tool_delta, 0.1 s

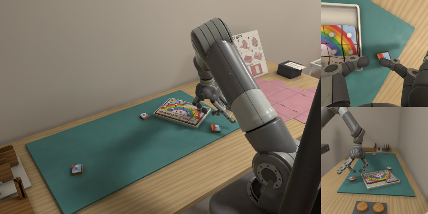R 237 727 1178, 17 98 11, 85 -9 -52, 21, tips 0 -24 158, 30 124 157, 0 21 160, -30 125 157. Base. Camera 806, 0 51 86, 100 0 0

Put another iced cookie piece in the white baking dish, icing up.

R481534514496496517501t500500500i500499500m500500500r500501500
